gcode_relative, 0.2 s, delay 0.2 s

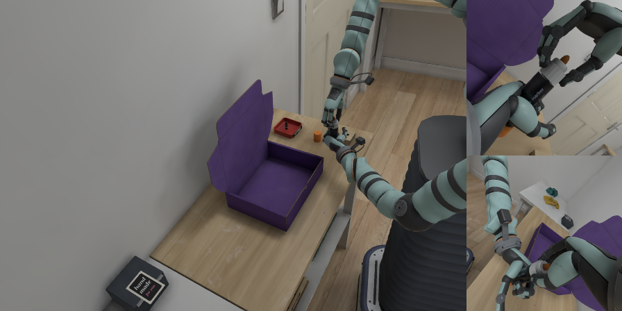R 405 -125 962, -8 1 -100, 47 88 -2, 22, tips 13 21 104, 17 55 106, 3 55 105. L 397 -180 900, -9 -100 4, -99 9 6, 1, tips 5 -16 104, 16 -30 61, 5 -29 60. Base. Camera 345 846 1723, 30 -67 -67, -95 -30 -12

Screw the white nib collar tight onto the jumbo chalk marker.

T1 G91 G1 X0.5 Y-0.4 Z-0.8 A-1.5 B-0.1 C-23.0 S6.6
T2 G91 G1 X0.0 Y0.4 Z0.1 A0.0 B0.0 C0.0 S3.2
